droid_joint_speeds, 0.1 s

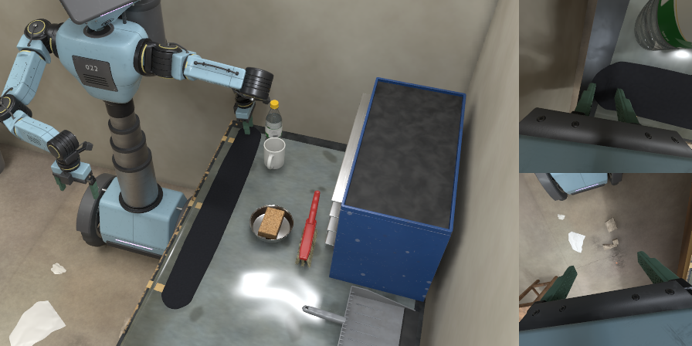R joints 73 -4 -74 72 -112 101 -108, 448 82 168, 0 0 -100, 0 100 0, 110. L joints 113 81 111 128 124 58 -128, -154 465 21, 0 11 -99, 100 5 0, 36. Torso joints 277. Camera 1439 1000 1569, -65 -20 -73, -30 96 0

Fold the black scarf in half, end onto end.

[0.00, 0.00, 0.00, 0.00, 0.00, 0.00, 0.00, 0.00, 0.01, 0.02, 0.02, -0.02, 0.02, -0.03, 0.02, 0.67, 0.000]
